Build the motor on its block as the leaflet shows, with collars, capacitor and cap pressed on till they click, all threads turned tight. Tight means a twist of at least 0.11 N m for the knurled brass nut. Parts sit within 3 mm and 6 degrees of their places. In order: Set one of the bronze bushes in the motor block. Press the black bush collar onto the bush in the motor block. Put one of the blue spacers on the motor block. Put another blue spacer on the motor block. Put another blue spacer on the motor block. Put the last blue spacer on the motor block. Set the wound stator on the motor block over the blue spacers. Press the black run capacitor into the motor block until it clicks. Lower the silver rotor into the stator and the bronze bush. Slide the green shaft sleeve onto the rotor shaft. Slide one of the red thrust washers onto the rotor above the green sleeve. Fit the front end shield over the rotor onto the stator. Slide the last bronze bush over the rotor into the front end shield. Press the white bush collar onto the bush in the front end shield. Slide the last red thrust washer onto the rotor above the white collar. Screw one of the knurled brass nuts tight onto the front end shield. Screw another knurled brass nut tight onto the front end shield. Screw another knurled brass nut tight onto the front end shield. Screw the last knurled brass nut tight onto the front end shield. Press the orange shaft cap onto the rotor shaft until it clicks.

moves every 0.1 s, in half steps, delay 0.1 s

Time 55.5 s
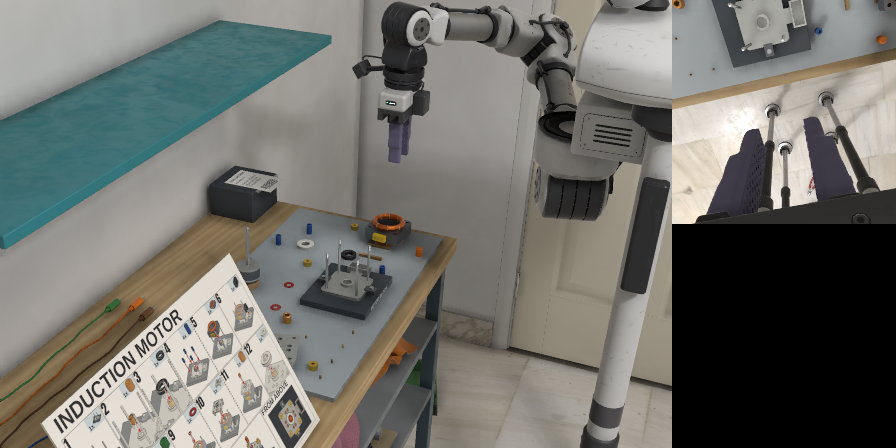C527 R532655613500600500539500592030e604618664

R482546492
R466564484
R452572476
R438578470
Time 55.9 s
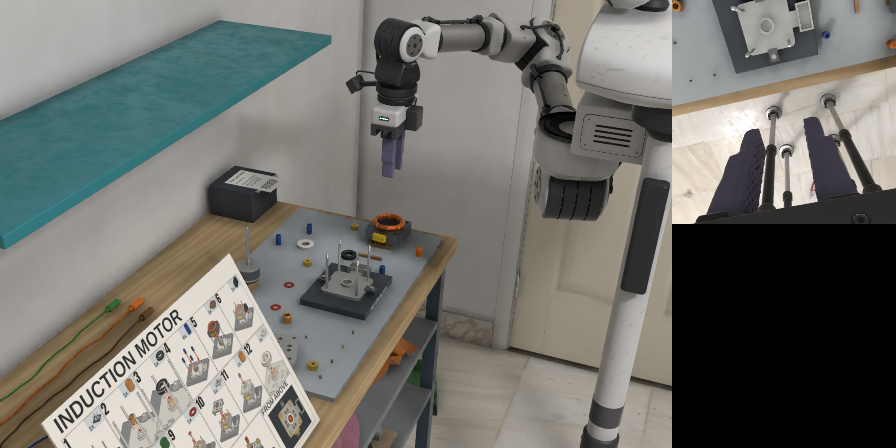C527 R527665611500600500539500592030e596621665

R430580466e416512494
R426582466e412514490
R426580466e412522488
R426580464e410532484
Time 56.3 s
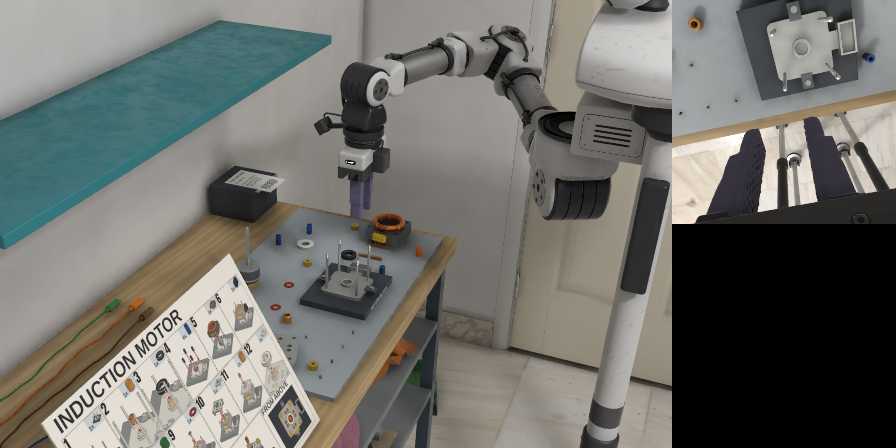C527 R512683604501600500539499592030e577625664

R424582464e412536480
R424582464e414540476
R426580466e418544472
R432578468e428544472
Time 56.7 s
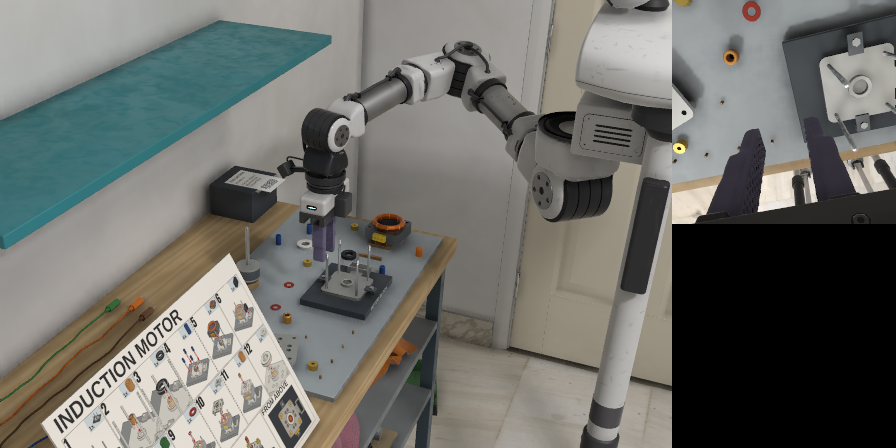C527 R495703595501600500539499592030e558633658

R442576472e440540472
R458566480498500502500
R474552490
R486530496
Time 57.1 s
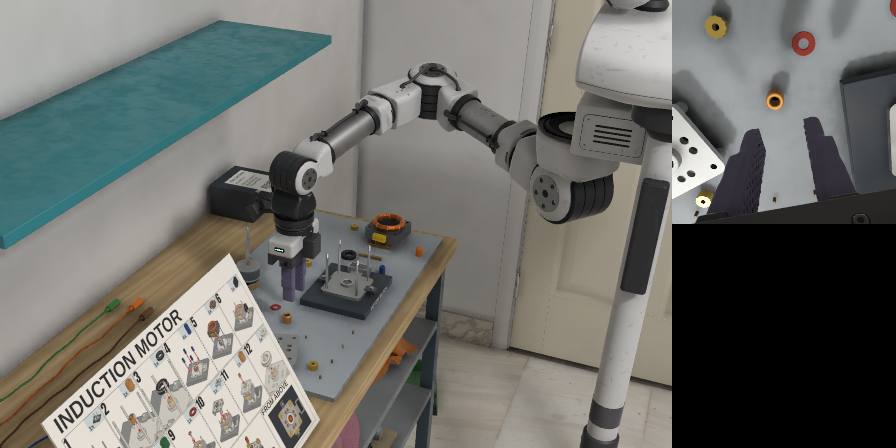C527 R486716591500600500539500592030e548641654

R496514498
hold
hold
hold
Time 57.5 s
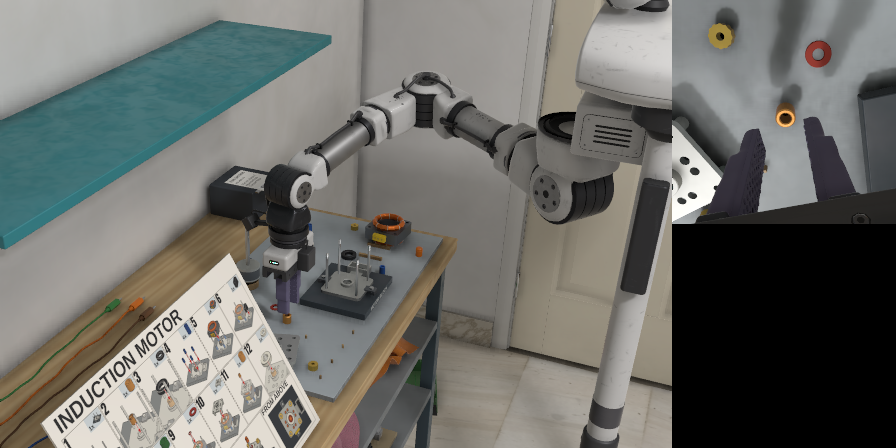C527 R485719591500600500539500592030e548643654

R496506504
R494516506
R496524504
R500526502
R500520500
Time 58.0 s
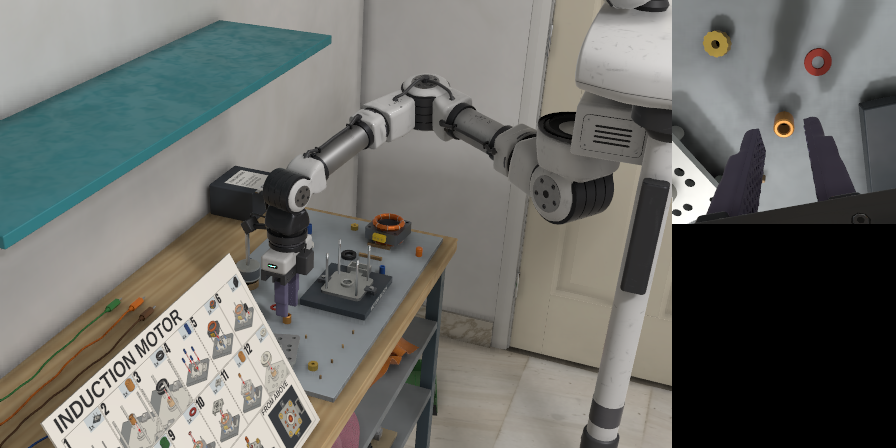C527 R484723592500600500539500592030e547645654

R500514500
hold
hold
R500500500500500500481
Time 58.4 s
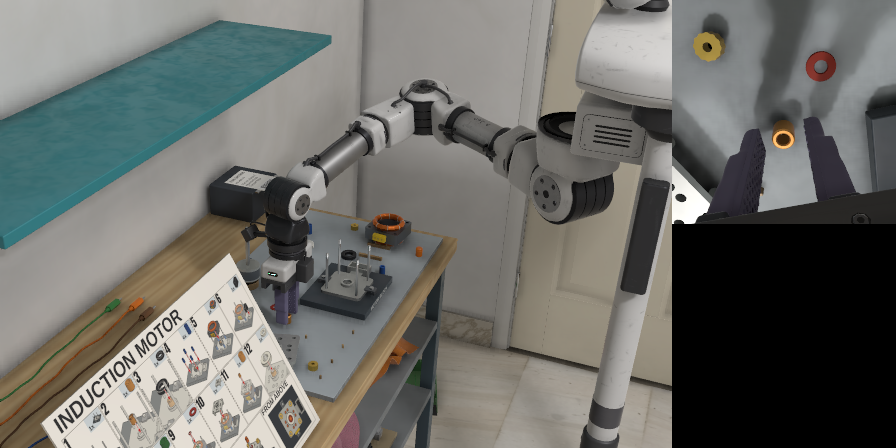C527 R484725592500600500539500592030e547646654

hold
hold
hold
hold
hold
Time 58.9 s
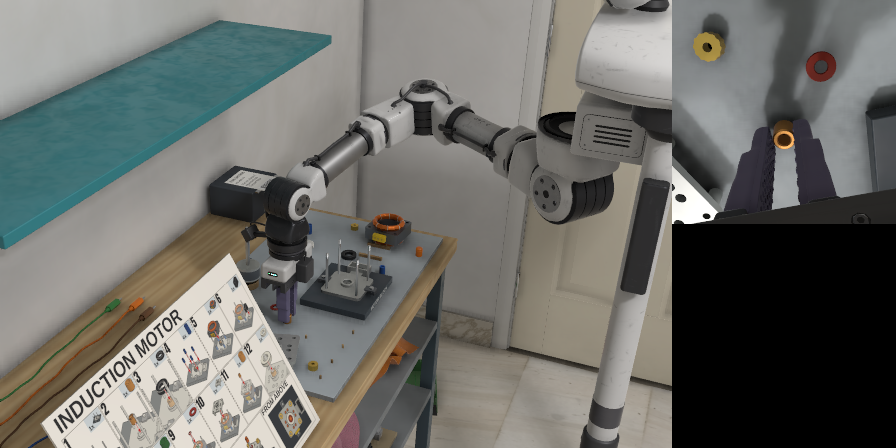C527 R484725592500600500539500592015e547646654

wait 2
R500488500e500484498
R502476500
R510470500
R522474500
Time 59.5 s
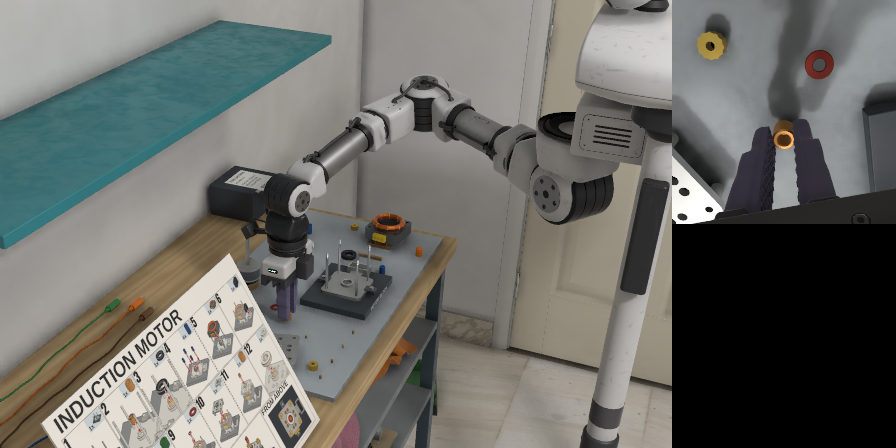C527 R485722592500600500539500592015e548643654

R544474504
R564476510
R578478524
R582482538500500498500e578474538
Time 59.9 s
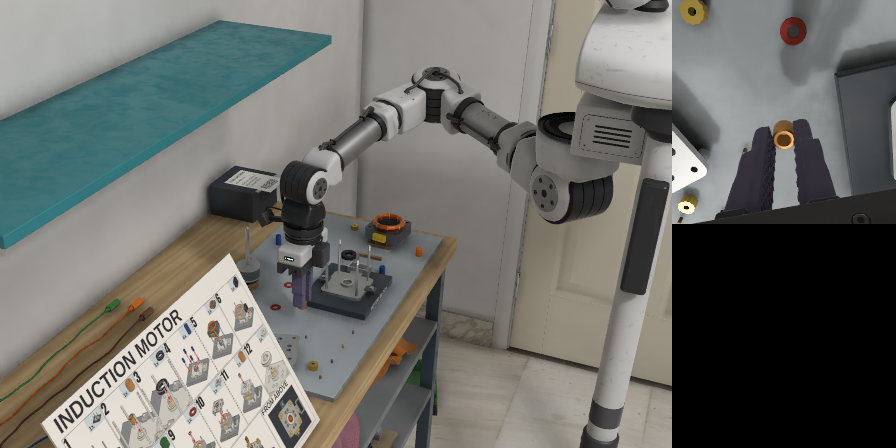C527 R495717593499600500539500592015e558640659

R572488558
R558492572
R540496576
R524498570e566496518
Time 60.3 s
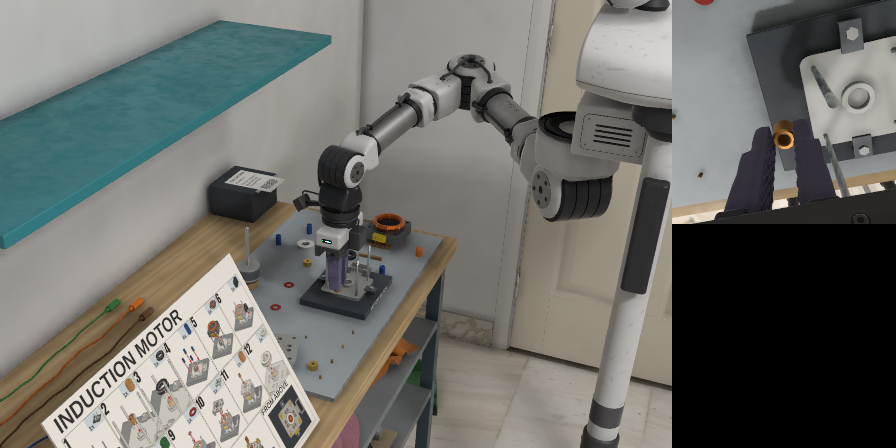C527 R510714606500600500539500592015e577637667

R512500550e546494512
R506502532e524496504
R502504516
R500504506
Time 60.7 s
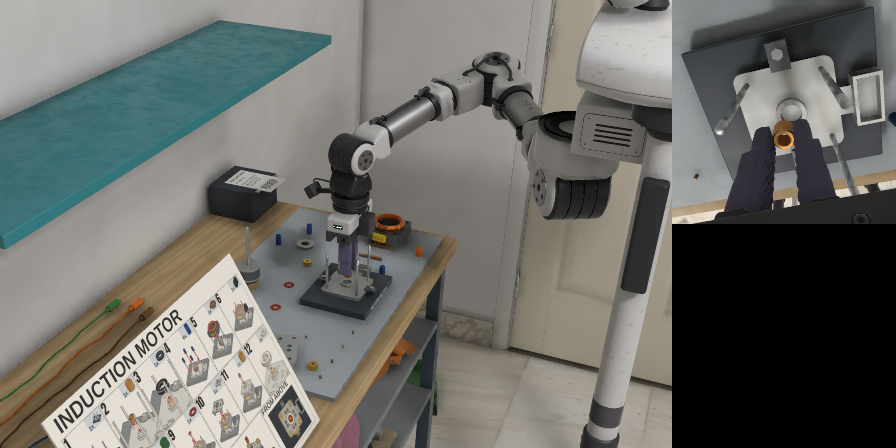C527 R512714616500600500539500592015e583637668

hold
R500502498
hold
hold
R498506502
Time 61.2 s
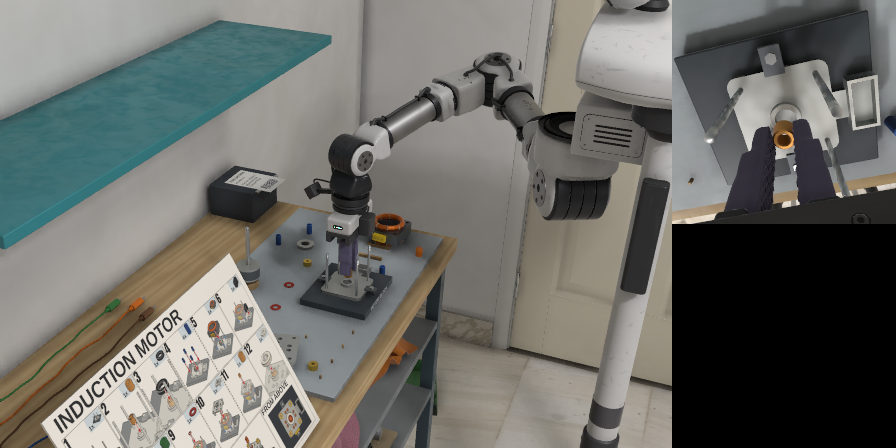C527 R512715616500600500539500592015e583637668

R498510504
R498514502
R500516500
R500518500
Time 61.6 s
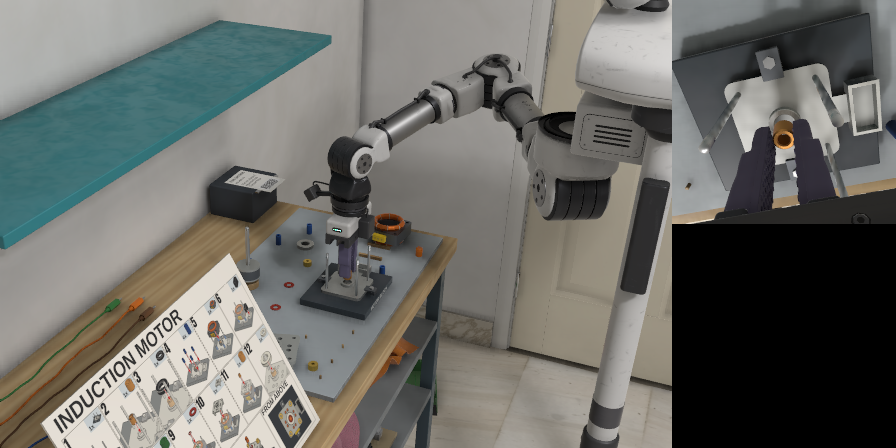C527 R512717616501600500539500592015e583639668

R500518500
R500512500
R500506500500500502500
R500502500
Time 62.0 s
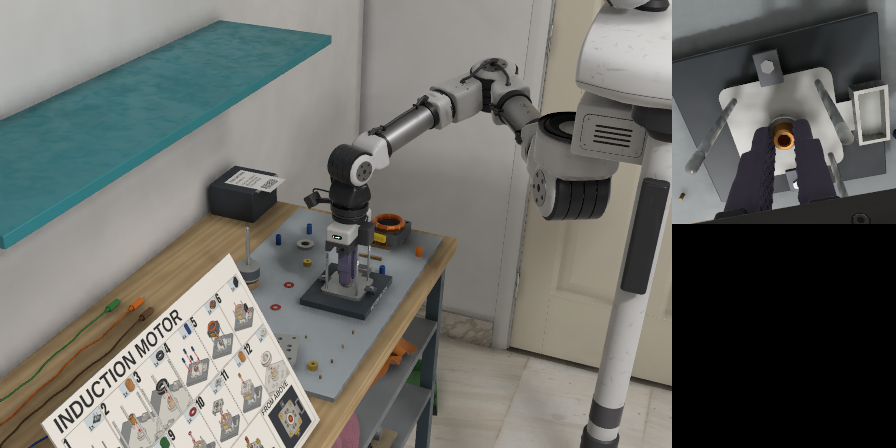C527 R512720616500600500539500592015e582640669

hold
R500502500500500500510
R500502500500500500507
hold
hold
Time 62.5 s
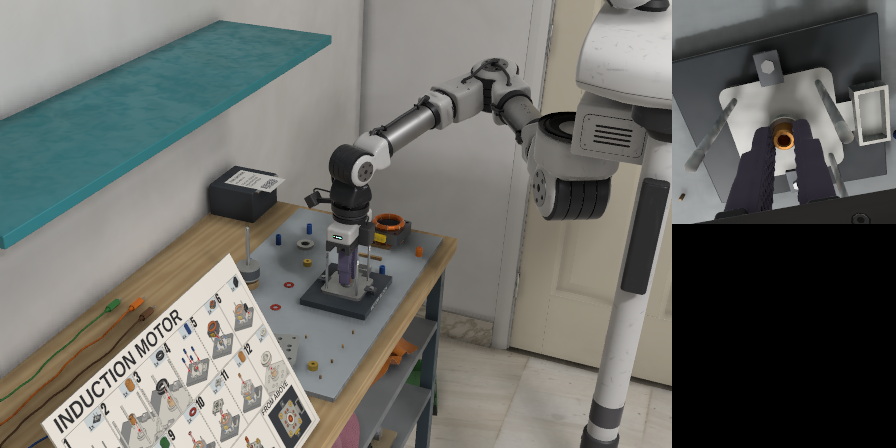C527 R512720616500600500539500592015e583640669

hold
hold
R500496500
R500478500
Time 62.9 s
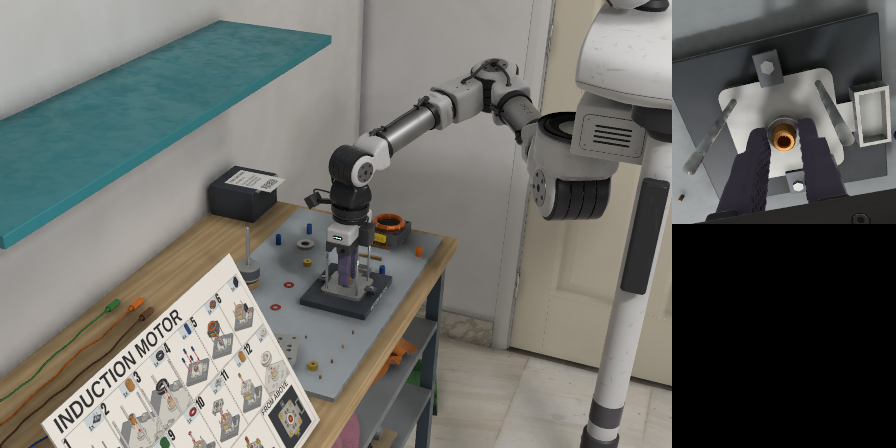C527 R512720616500600500539500592022e583640669

R500458500
R500442500e506466494
R500436502500500498524e508460494
R500436512
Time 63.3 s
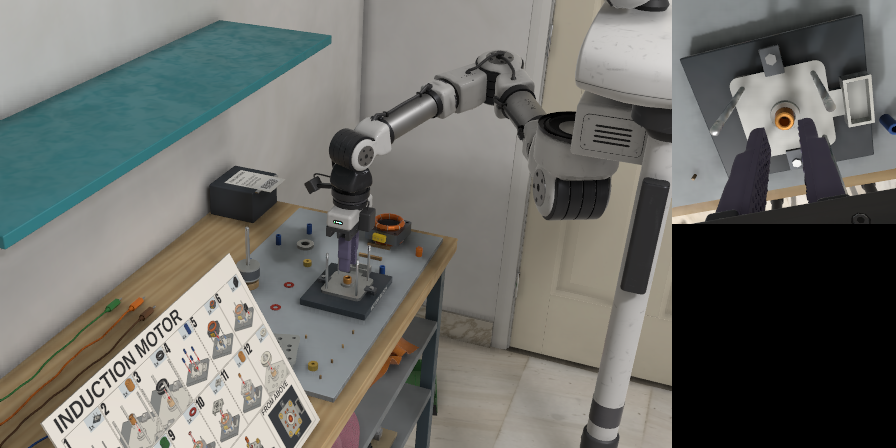C527 R512709616500600500539500592022e584634668

R502442526500500500500
R502458552
R502476576
R502496594e548506506
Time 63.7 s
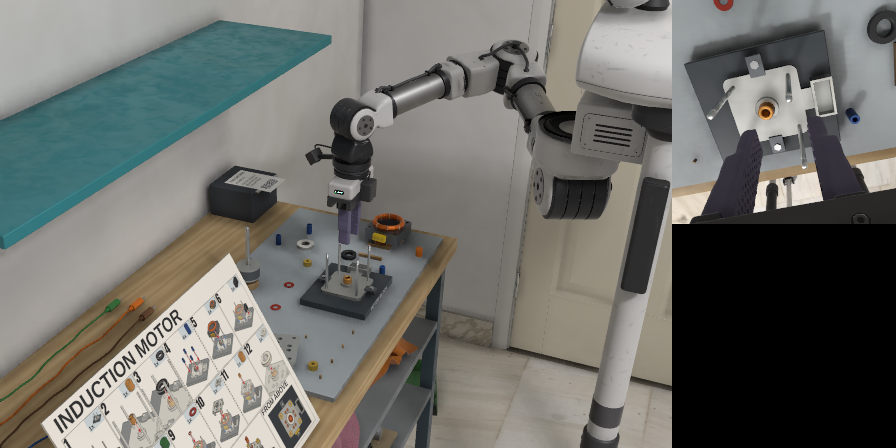C527 R512699627500600500539500592046e592631668

R504514604e546512506
R504536600e534524506
R502556588e526534508
R502568562e516538508
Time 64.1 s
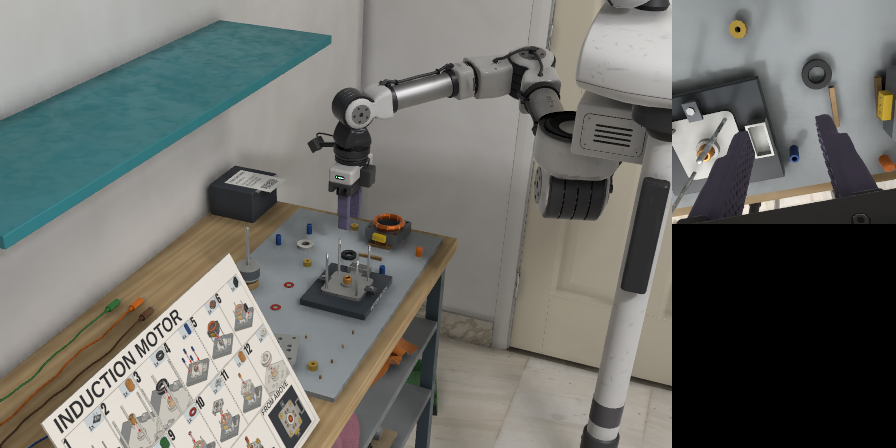C527 R513706647500600499539500592046e600636670

R500570538e502536506
R500564516
R500552504
R500532500
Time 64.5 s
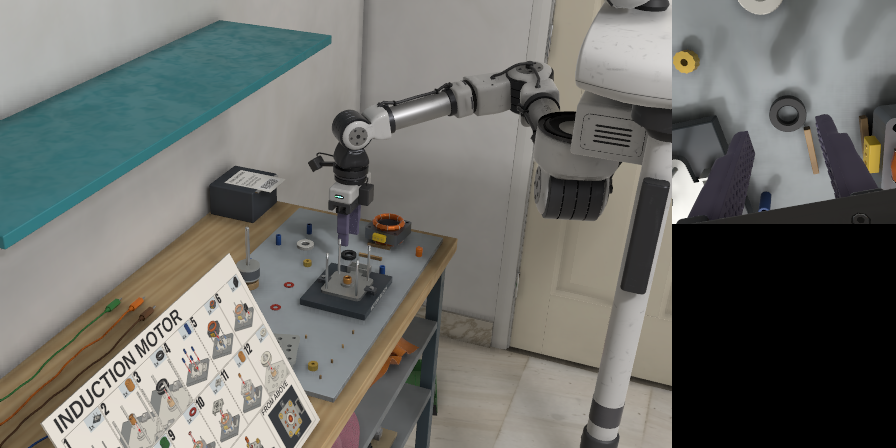C527 R514720652500600500538500592046e600643671

R500514500
hold
hold
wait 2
R500518502
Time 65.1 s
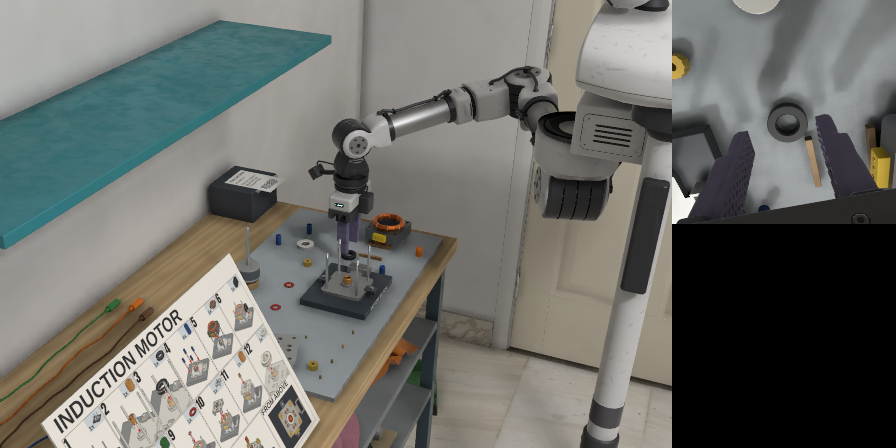C527 R514721652500600500539500592046e600644671

R502534504
R502530502
R502516502
R500506500
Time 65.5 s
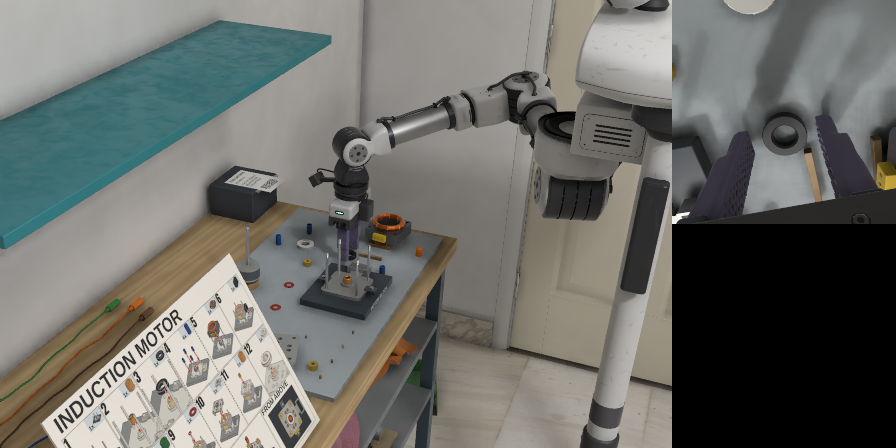C527 R514727653500600500539500592046e600648671

R500502500
hold
R500500500500500500474
hold
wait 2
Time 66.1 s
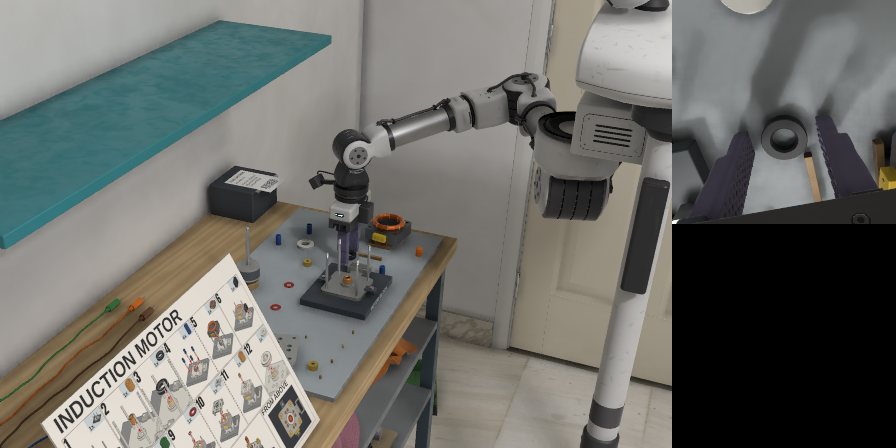C527 R514727653500600500539500592045e600648671

hold
hold
hold
hold
R500476500e502478498
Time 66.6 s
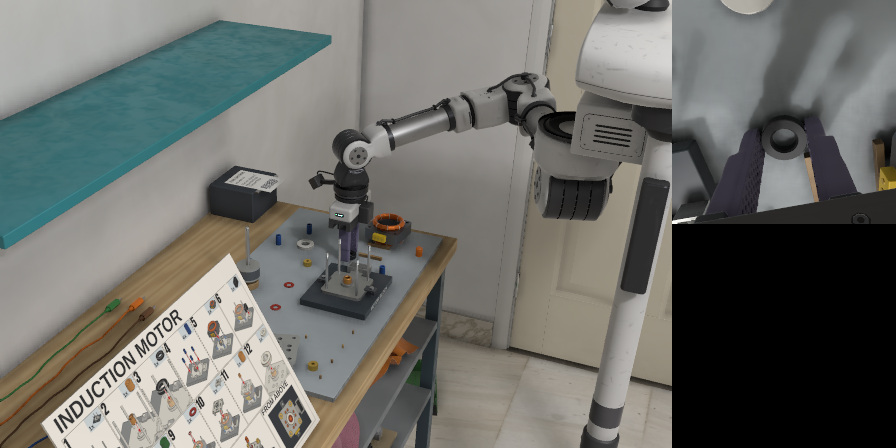C527 R514727653500600500539500592031e600648671

R500452498
R500434490
R500426480
R500424462
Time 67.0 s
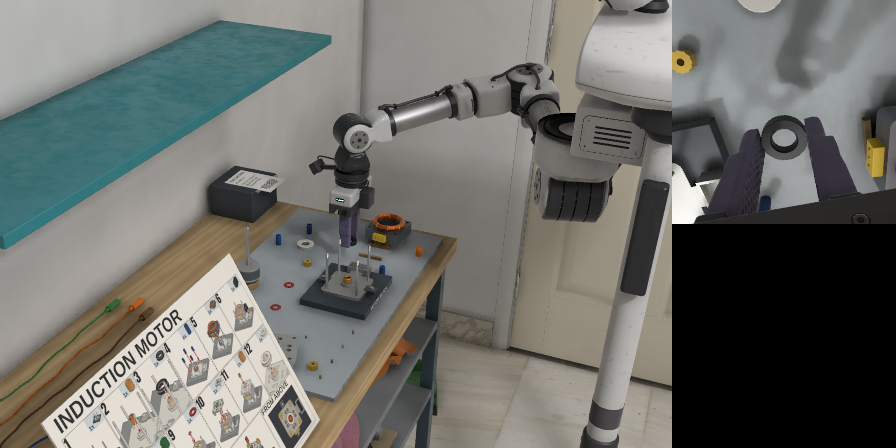C527 R514714651500600500539500592031e601641671

R498428444e490456494
R498438428e478456492
R496450418e472464492
R496464414e466476492
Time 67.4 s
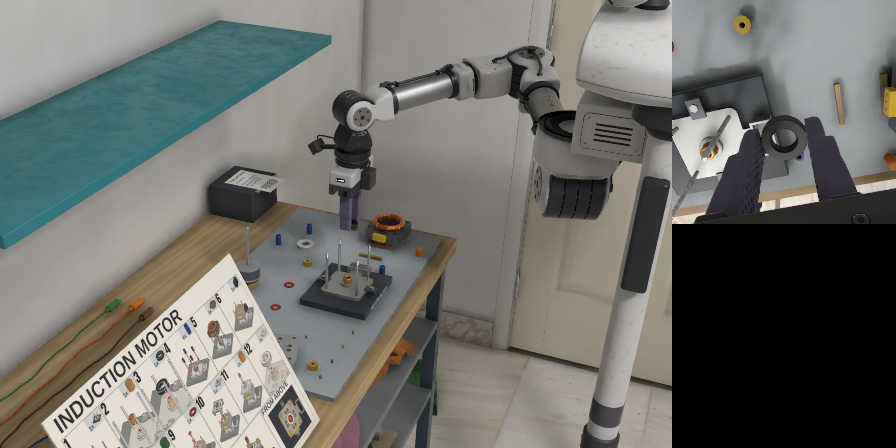C527 R513701637500600500539500592031e597632669

R496474416e462480492
R498486422e460486492
R498498434e462490492
R498512454e470502496
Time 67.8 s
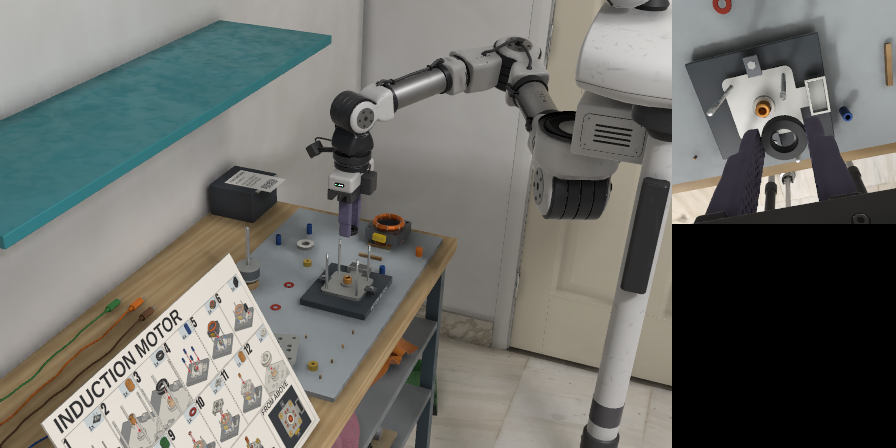C527 R512697620500600500539500592031e589628667

R498528472e478512500
R498552486e484524504
R500570496e488532506
R500568500e490534506
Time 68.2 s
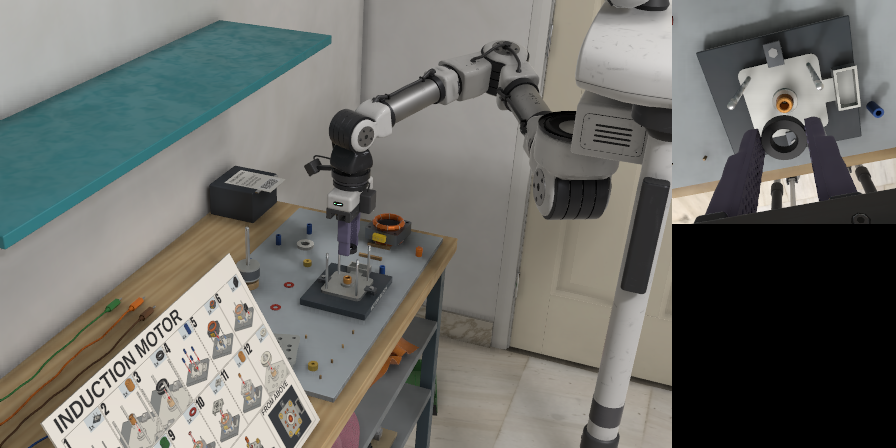C527 R512707616500600500539500592031e584633668

R500554500e492526504
R500532500
R500514500
R500504500
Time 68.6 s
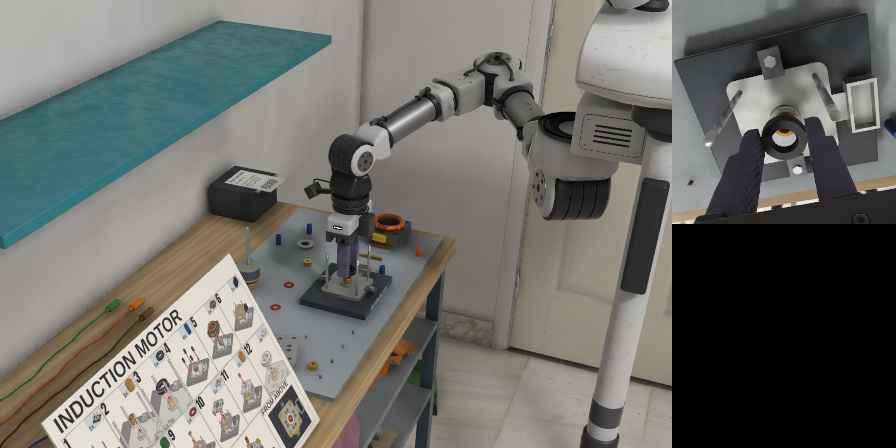C527 R512715616500600500539500592031e583637668

hold
hold
R500502500
R500504502
R500508502
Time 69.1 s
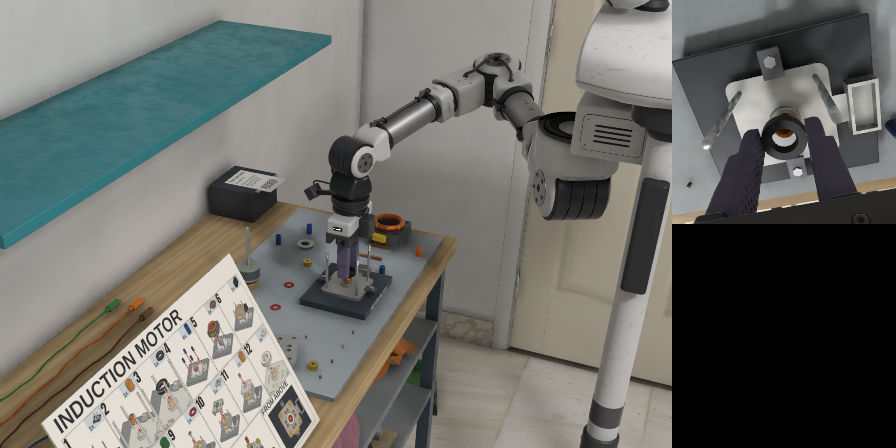C527 R512716616500600500539500592031e583637668

R500510500
R500512500
R500512500
R500508500
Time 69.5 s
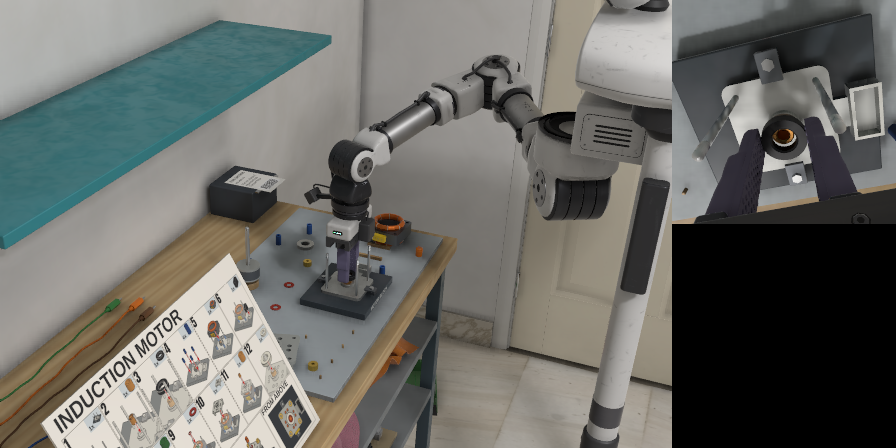C527 R512718617500600500539500592031e583639669

R500504500
hold
hold
R500506500
R500512500
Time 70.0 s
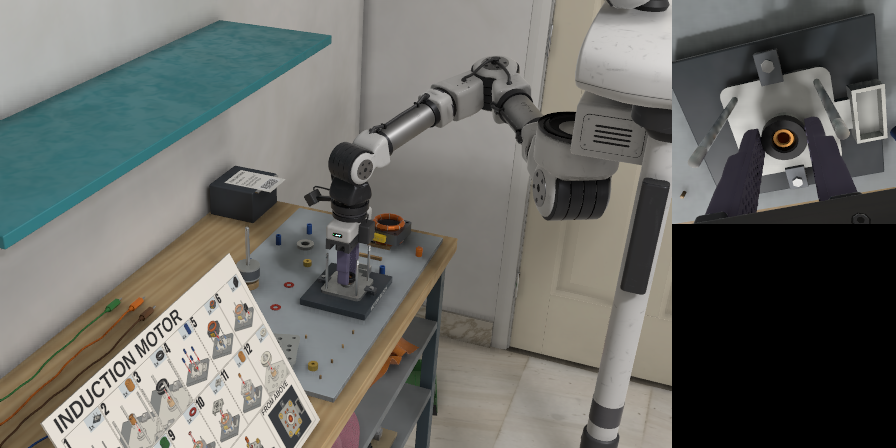C527 R512719617500600500539500592031e583639669

R500514500
R500514500
R500518500
R500522500
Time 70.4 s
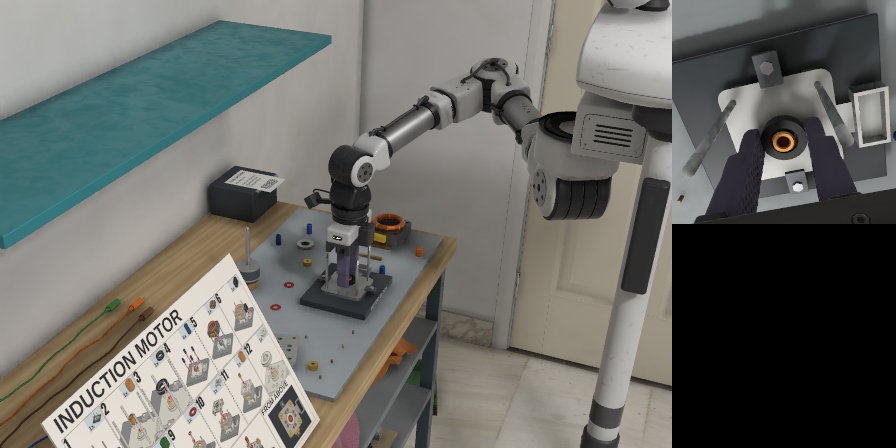C527 R512720617500600500538500592031e582640669

R500524500
hold
hold
hold
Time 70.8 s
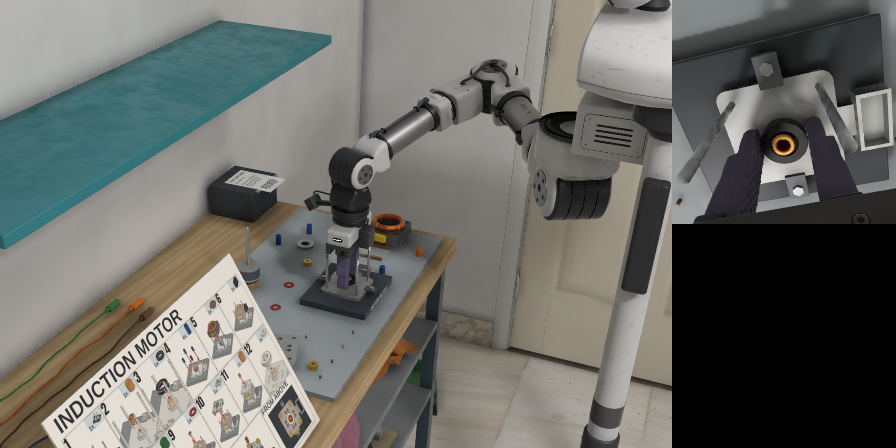C527 R512721617500600500538500592031e582641669

R500506500
R500500500500500500510
R500498500500500500507
hold
hold
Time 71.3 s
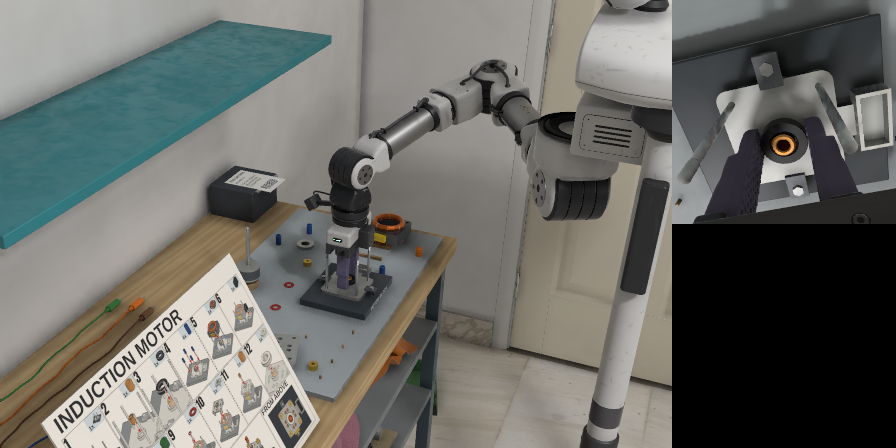C527 R512721617500600501538500592041e582641669

R500496500
R500478500e506482500
R500456500e508474498
R502440500e510468496
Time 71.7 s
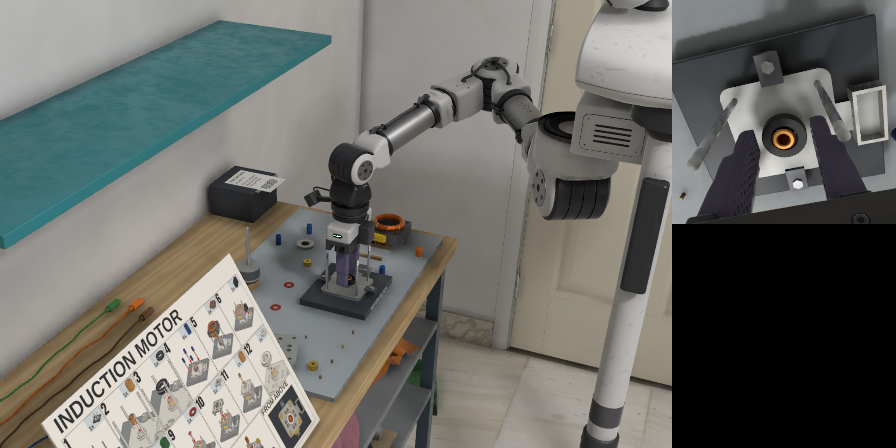C527 R512716617500600500539500592038e583638668

R502434500e512464494
R500432500e512464494
R498438502e508472494
R492454510e506480496
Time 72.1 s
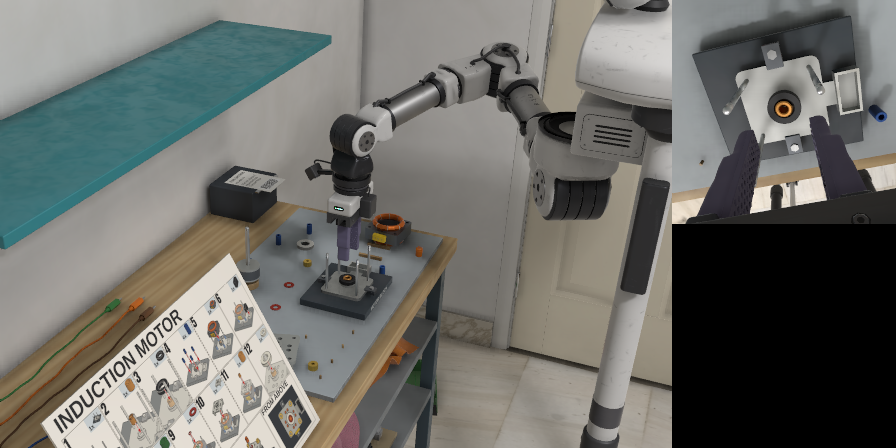C527 R512702617499600500538500592038e586630667

R484474520500500498488
R470490540
R456500560
R444510576e490516504
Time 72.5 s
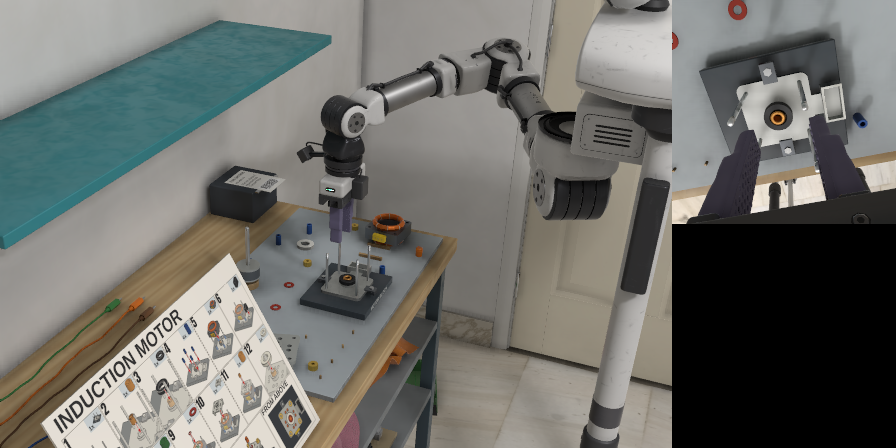C527 R506699625501600500538500592026e585631667

R436516584500500502500e478518500
R434526588e472524500
R432532590e464530498
R432534592e460532496
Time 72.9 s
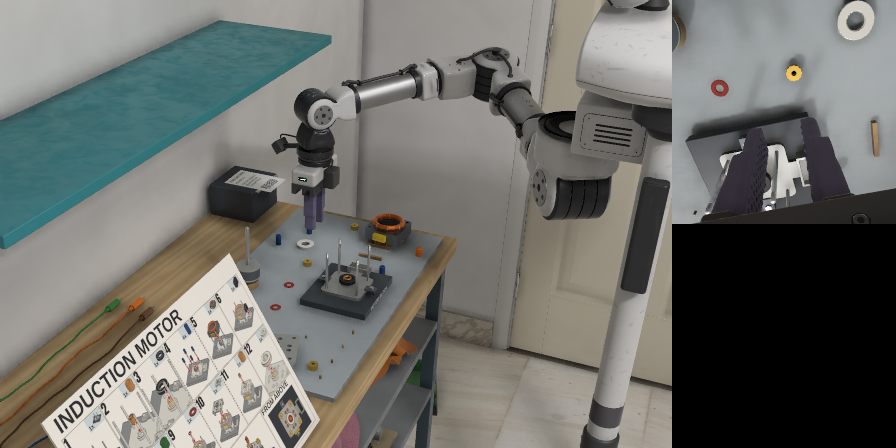C527 R493704643500600500538500592026e579636667

R434536590e458536494
R440540580e458536492
R448546568e458534490
R462546550e468532492
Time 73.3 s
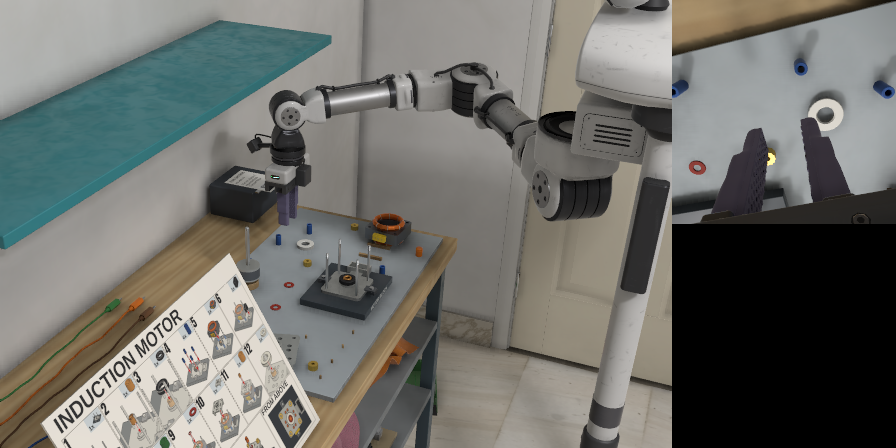C527 R480712660501600499538500592026e570643665

R476542532e480524494
R488526514
R496512502
hold
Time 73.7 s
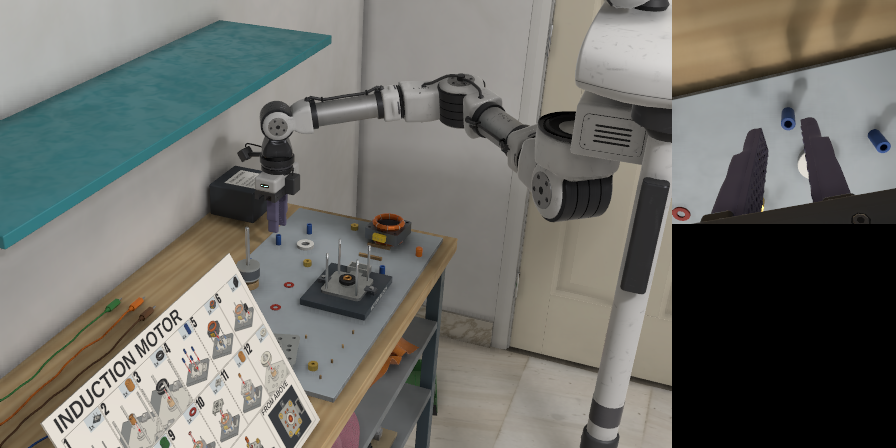C527 R477718664500600500538500592026e566647665

R500502500
hold
hold
R502508504
R504516506
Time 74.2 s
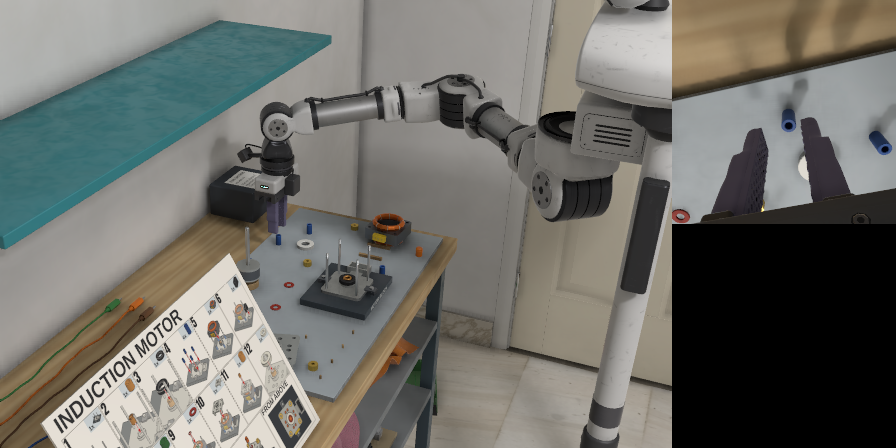C527 R477719665500600500538500592026e567647665

R504528506
R502534502
R500528500
R500518498
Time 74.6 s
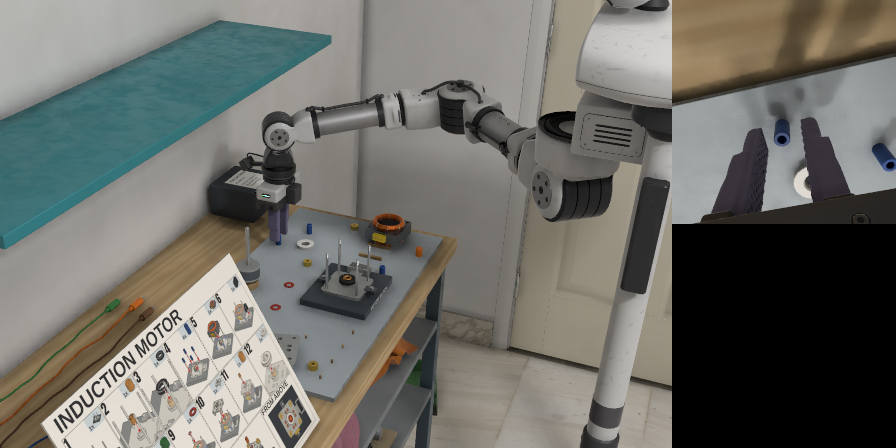C527 R478725665500600500538500592026e567651665

hold
R500502500
hold
R500500500500502500482
R500500500
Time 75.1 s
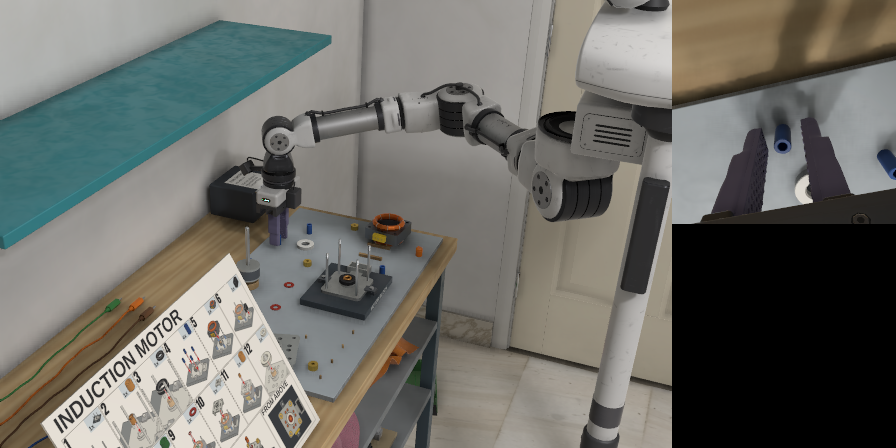C527 R478726665500600500539500592026e567651665

R500500500500500500500
hold
hold
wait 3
R500488500
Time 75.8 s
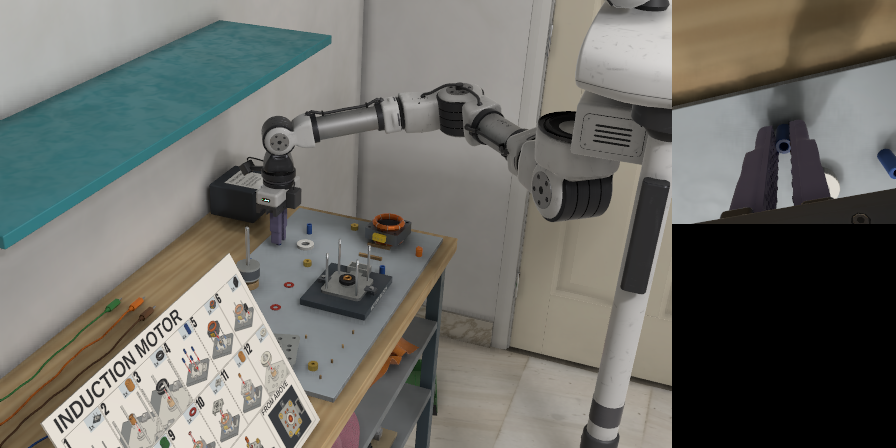C527 R478726665500600500539500592011e567651665

R500476498
R506464494e508474502
R514458484
R528454468
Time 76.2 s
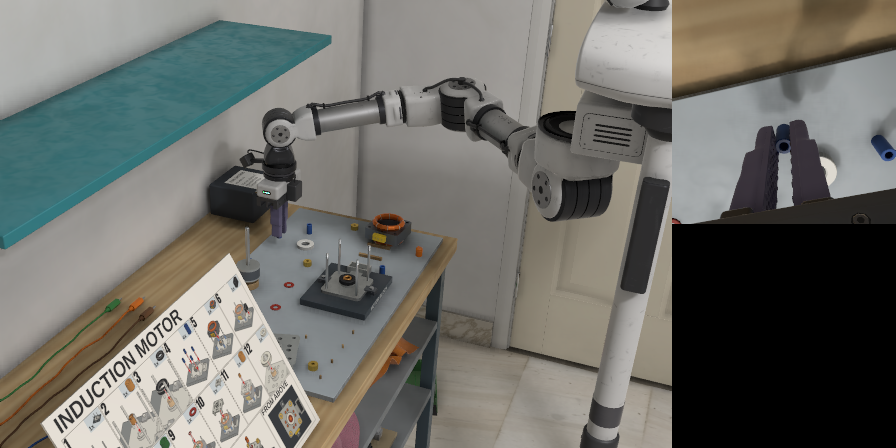C527 R479719664500600500539500592011e568647665

R540452452
R548450438e540458508
R554450430
R558452426
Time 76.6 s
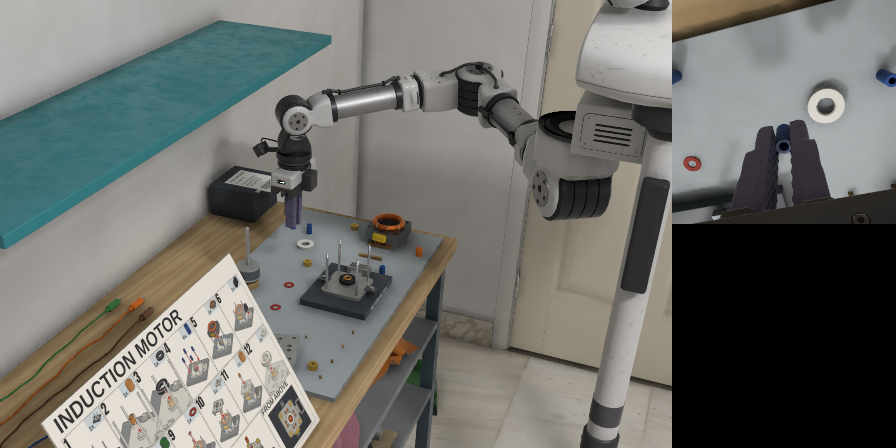C527 R488708651500600501539500592011e577639667

R560454426
R560460426e538468502
R558466428e530466498
R552478434e524474498
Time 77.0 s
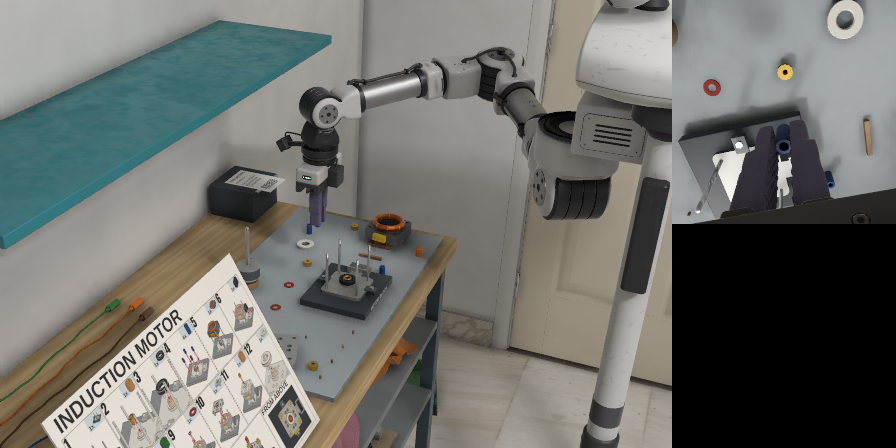C527 R501700636499600501539500592011e585632668

R544488444
R532496458
R520500474
R508504488
